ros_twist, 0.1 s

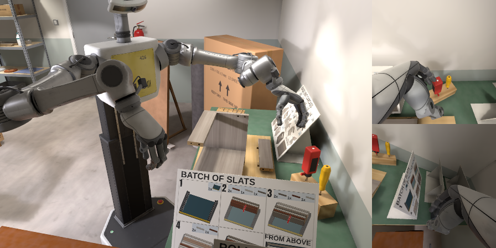R 652 -288 1109, -18 0 -98, 97 18 -17, 20, tips 15 32 135, 25 69 136, 7 68 135, -11 69 132. L 759 264 1055, 32 -41 -85, -61 -78 15, 67, tips 12 -9 134, 25 -93 136, 7 -93 135, -11 -93 132. Base. Camera 1165 -602 1509, -68 58 -45, 66 75 -3

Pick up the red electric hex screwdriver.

right_twist: {linear: {x: 0.000, y: 0.000, z: 0.000}, angular: {x: 0.00, y: 0.00, z: 0.00}}
right_gripper: {position: 0.020}
right_thumb: {thumb_x: 0.000, thumb_y: 0.000, thumb_z: 0.000}
right_index: {index_x: 0.000, index_y: 0.000, index_z: 0.000}
right_middle: {middle_x: 0.000, middle_y: 0.000, middle_z: 0.000}
right_ring: {ring_x: 0.000, ring_y: 0.000, ring_z: 0.000}
left_twist: {linear: {x: 0.129, y: 0.073, z: -0.059}, angular: {x: 0.65, y: 0.59, z: 0.14}}
left_gripper: {position: 0.067}
left_thumb: {thumb_x: 0.000, thumb_y: 0.000, thumb_z: 0.000}
left_index: {index_x: 0.000, index_y: 0.000, index_z: 0.000}
left_middle: {middle_x: 0.000, middle_y: 0.000, middle_z: 0.000}
left_ring: {ring_x: 0.000, ring_y: 0.000, ring_z: 0.000}
cmd_vel: {linear: {x: 0.000, y: 0.000}, angular: {z: 0.00}}
